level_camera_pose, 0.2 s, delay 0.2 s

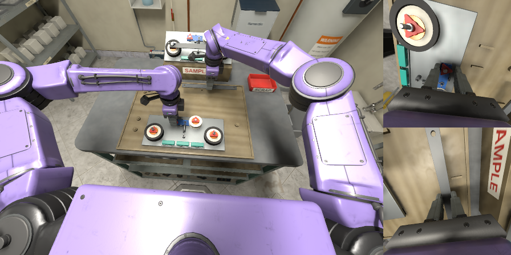R 86 478 497, 0 100 1, 7 -1 100, 21. L -74 495 315, 0 100 -2, 5 2 100, 36. Base. Head 4 61. Camera 546, 0 88 48, 100 0 0
R521620374500600501507499600021 L482624329500600498505502600036 B500500500 E500500

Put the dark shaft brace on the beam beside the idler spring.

R521589374500600500507499600000 L468613327500600498505502600036
